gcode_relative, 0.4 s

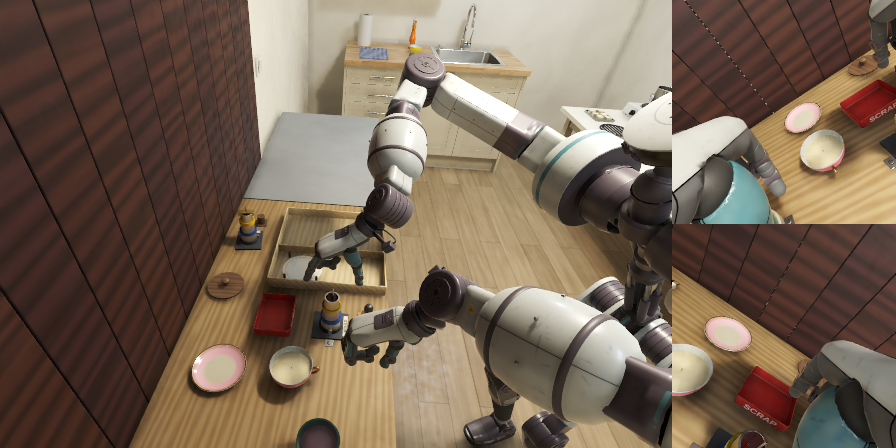R 703 -247 182, 1 0 -100, 94 -35 1, 78, tips 22 -8 153, 22 127 153, 9 54 92. L 708 10 201, 0 0 -100, -94 34 0, 27, tips 21 -25 153, 22 -91 155, 9 -54 92. Camera 936 413 900, -26 -75 -61, -95 30 4

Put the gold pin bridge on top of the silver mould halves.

T1 G91 G1 X-40.9 Y-67.1 Z-11.3 A-0.2 B0.0 C1.8 S54.3
T1 M100 (thumb) 0.1 14.3 0.0
T1 M100 (index) 0.1 -13.5 0.3
T2 G91 G1 X0.0 Y0.0 Z0.0 A0.0 B0.0 C0.0 S27.2
